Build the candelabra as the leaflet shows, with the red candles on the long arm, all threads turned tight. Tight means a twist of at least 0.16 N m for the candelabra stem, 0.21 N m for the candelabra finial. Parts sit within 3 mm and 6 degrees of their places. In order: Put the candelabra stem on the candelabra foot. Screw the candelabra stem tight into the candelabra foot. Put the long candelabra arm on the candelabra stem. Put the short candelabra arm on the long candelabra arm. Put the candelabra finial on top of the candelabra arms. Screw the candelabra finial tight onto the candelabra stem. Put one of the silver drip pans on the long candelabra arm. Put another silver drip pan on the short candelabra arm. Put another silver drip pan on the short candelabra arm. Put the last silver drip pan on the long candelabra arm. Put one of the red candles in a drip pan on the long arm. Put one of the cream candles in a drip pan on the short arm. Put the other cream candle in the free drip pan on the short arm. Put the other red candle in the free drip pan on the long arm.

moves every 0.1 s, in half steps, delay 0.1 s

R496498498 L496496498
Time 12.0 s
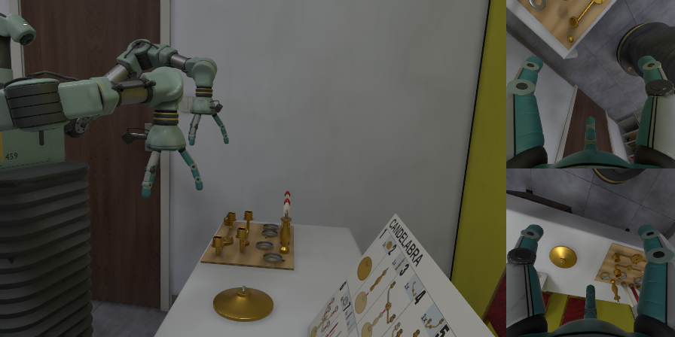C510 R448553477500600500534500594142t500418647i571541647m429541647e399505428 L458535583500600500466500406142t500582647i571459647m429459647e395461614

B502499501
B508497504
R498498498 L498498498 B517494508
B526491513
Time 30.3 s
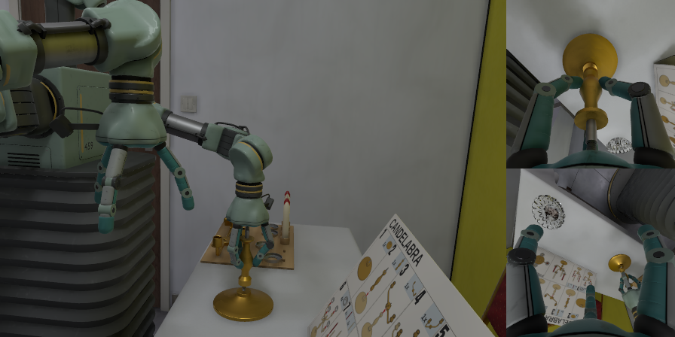C510 R457540383500600500511500599142t500418647i571541647m429541647e413498331 L499588450500600499600500491028t500523646i519489646m482489646e488531521

L496500504502498500500
L494508504
L494516504
L496518504500500498500
L498512504
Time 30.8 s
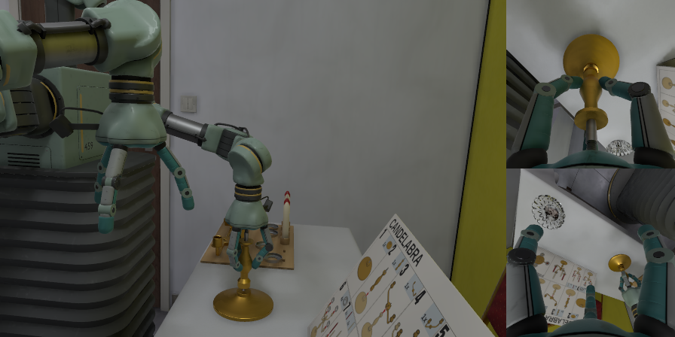C510 R457540383500600500511500599142t500418647i571541647m429541647e413498331 L499591451500600500600500492027t500522646i519490646m482490646e488532520

L498506504i473513484m526513484
hold
hold
hold
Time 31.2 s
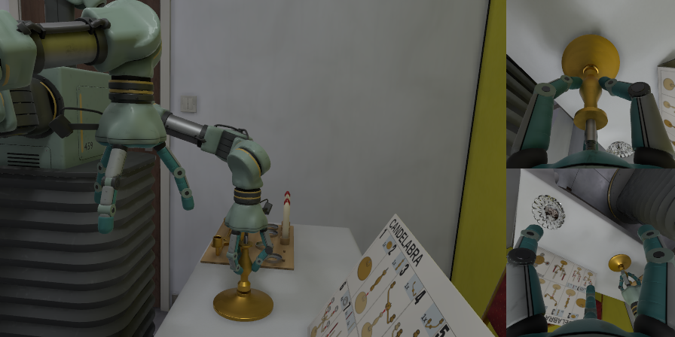C510 R457540383500600500511500599142t500418647i571541647m429541647e413498331 L499592451500600500600500492027t500522646i518488646m482490646e487533521

L498496502500508500500i475516484m527512484
L498496502500514500500
L498494502500516500500
L498494502500518500500
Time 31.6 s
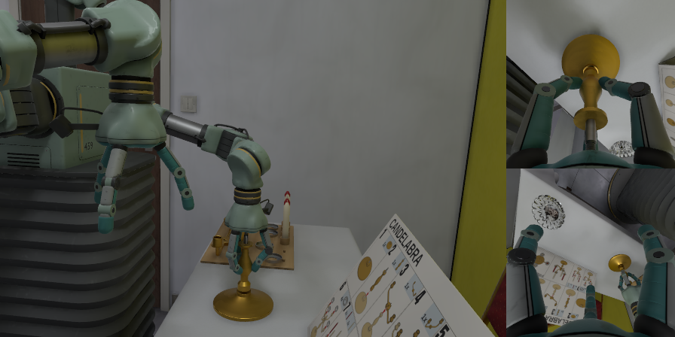C510 R457540383500600500511500599142t500418647i571541647m429541647e413498331 L499592451500600500599500486027t500523646i518488646m483489646e488532521

L500494502500532500500
L500496502500554500500m523518484
L500496500500588500500i477516485m518523485
L500496496498618500500i481515487m510527488
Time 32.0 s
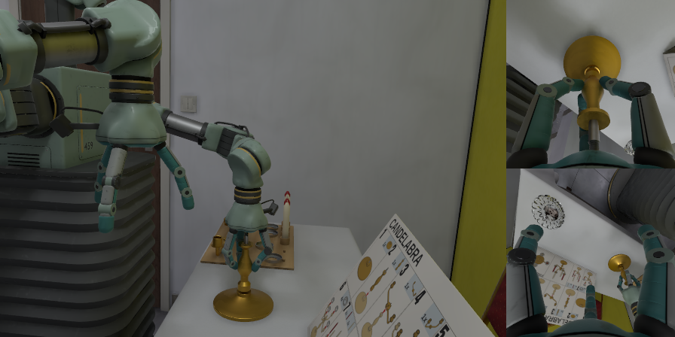C510 R457539383500600500511500599142t500418647i571541647m429541647e414498331 L499592452500600501595500468024t500524646i513489644m495481643e488530521

L500496494498638500500m506528490
L498496494498646500500i483514489m506529490e508464490
L496496494498648500500t500478489i484514489m506530489
L494496494498650502500
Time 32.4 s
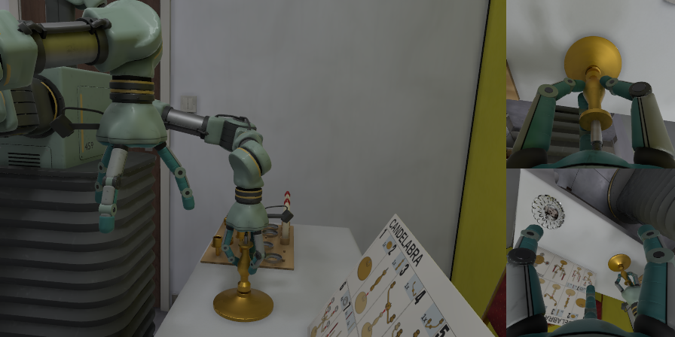C510 R457540383500600500511500599142t500418647i571541647m429541647e413499331 L500592452501600500539500408024t500525647i513490644m493483643e490523521

L492496494500650502500t500477489i486512490m505531489
L492496494500650502500
L490496496500650500500i487511491m504531488
L490496498498650502500e502474492
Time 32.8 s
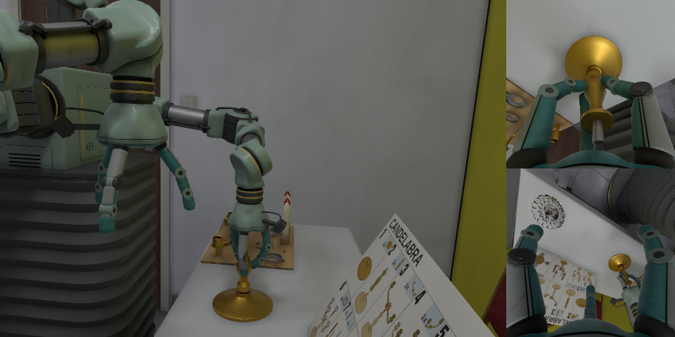C510 R457540383500600500511500599142t500418647i571541647m429541647e413499331 L500592451500600500467501406023t500526647i512491644m492484644e490518519

L488496499498648502500t501475488i489511492m505531488
L488496501500648502500
L490498502500648500500
L490498504500648500500i491511493
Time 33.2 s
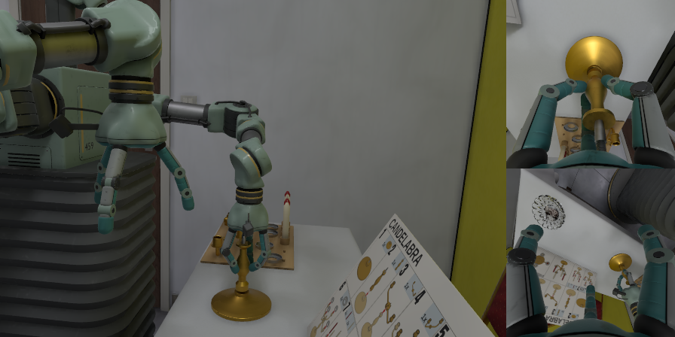C510 R457540383500600500511500599142t500418647i571541647m429541647e413498331 L500592450500600500405500470023t500527647i511491644m490485644e491511518

L492498506500648500500
L494498508500644500500
L496498508500626500500i492512494m506529489
L498498510502600500500
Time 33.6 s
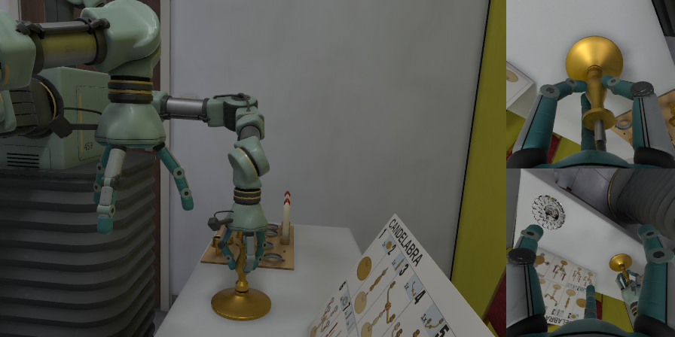C510 R457540383500600500511500599142t500418647i571541647m429541647e414498331 L499592450500600499412501548023t500527647i511492644m490486644e491507516

L500498510502562500500
L502498510502532500500
hold
Lt500473487i493512493m505529489
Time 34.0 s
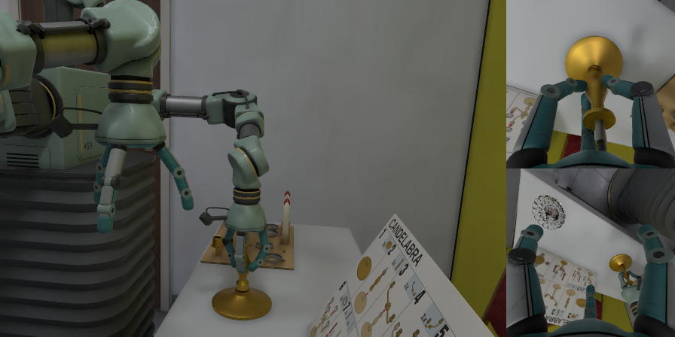C510 R457540383500600500511500599142t500418647i571541647m429541647e414498331 L498592450500600500429500570023t500527647i511492644m490486644e491505515

hold
hold
Lt500486495i496506497m506513496
L502500510500498500500t500499500i500500501m501500500
L502500510500494500500t500501500i501499500m499499500
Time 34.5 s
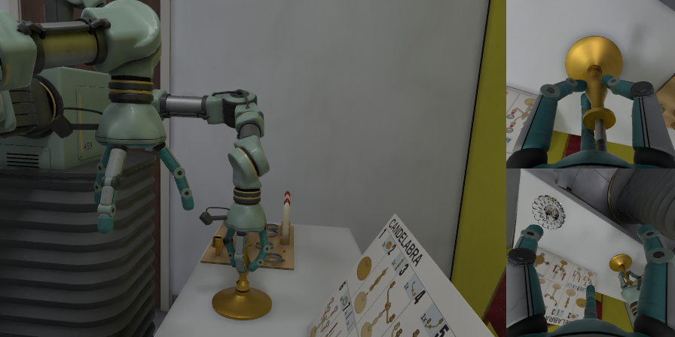C510 R457540383500600500511500599142t500418647i571541647m429541647e414498331 L498592450500600500429500570025t500528647i512492645m491484644e491505515

L502500508500486500500t500502499i502499499m496500500e502512502
L500500506500466500500t500503499i502499499m494500500e500516502
L498498504500440500500t500505499i508496500m489498501
L498498502500408500500t500504500i510494501m488499502
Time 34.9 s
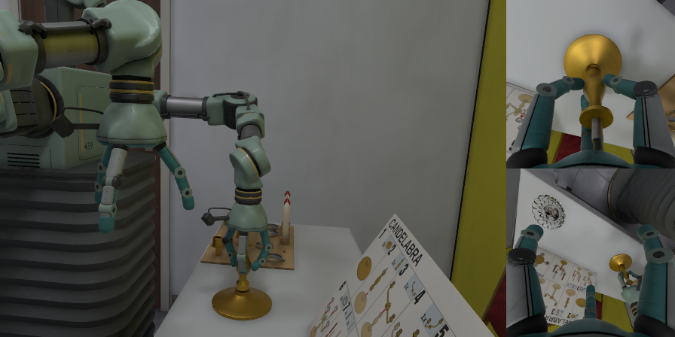C510 R457540383500600500511500599142t500418647i571541647m429541647e414498331 L499592451500600500421500562032t500531647i517490645m487484644e491506516

L498498502502380498500t500500501i510495501m490500502
L498498502502364498500t500497500i505497501m494502501
L498496502500356498500m497501501e500532504
L496498502500354500500i500500501m498501501
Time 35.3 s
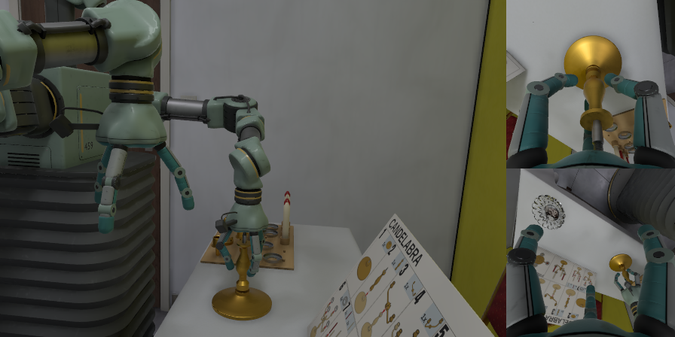C510 R457540383500600500511500599142t500418647i571541647m429541647e413498331 L499592451500600500400500491045t500531647i526484646m475484646e491510517

L498498502500352500500
L498498502500352500500
L498496502500354498500
L496496502500354498500e496538506
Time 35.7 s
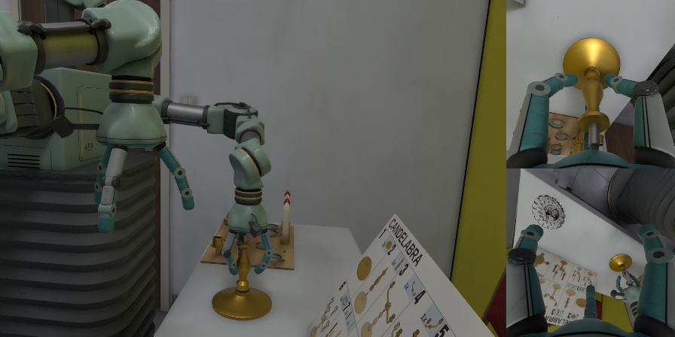C510 R457540383500600500511500599142t500418647i571541647m429541647e414499331 L499592451500600500432500427045t500531646i526484647m474485647e491514518

L496498502500354498500
L498498502500352500500
L498498502500352500500
L498498502500354500500
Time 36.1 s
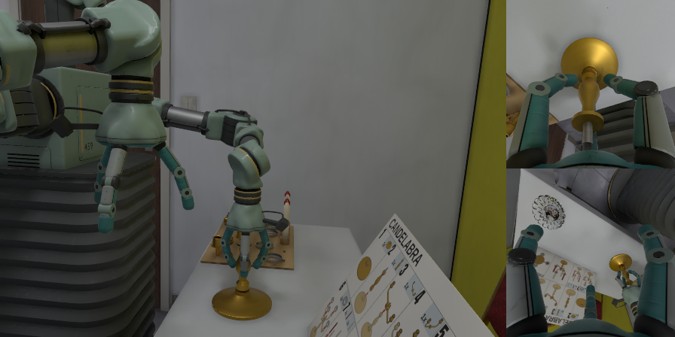C510 R457540383500600500511500599142t500418647i571541647m429541647e413498331 L499592451500600500508500400045t500531646i526484647m474485647e490520520

L498498502500354500500
L498498502500354500500e490546498
L498498502500354500500
L498498502502354500500
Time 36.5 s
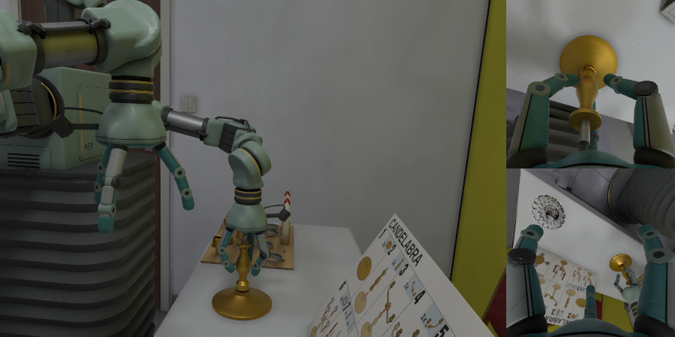C510 R457539383500600500511500599142t500418647i571541647m429541647e413498331 L499592451500600500585500447045t500531646i526484647m474485647e489528521

L498498502502354500500
L498498502502352500500e492528494
L498498500502352498500e496514496
L498496502502352498500e500500496
